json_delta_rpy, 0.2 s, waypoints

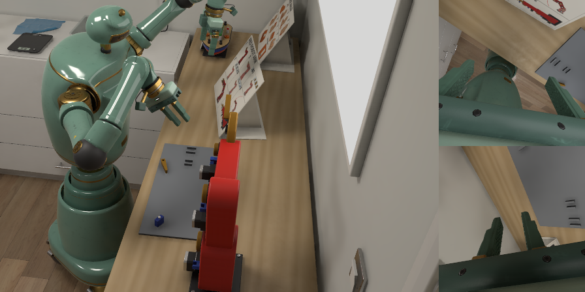R 467 -263 280, 64 7 -77, -77 11 -63, 30. L 440 176 342, -14 -2 -99, 48 -88 -5, 110. Base. Camera 808 -1513 1128, -14 80 -59, 97 21 6

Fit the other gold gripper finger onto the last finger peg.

{"right": {"position": {"x": -15.6, "y": 26.4, "z": -35.5}, "rotation": {"roll": -3.9, "pitch": 8.1, "yaw": 4.7}}, "left": {"position": {"x": 0.0, "y": -0.1, "z": -0.3}}}
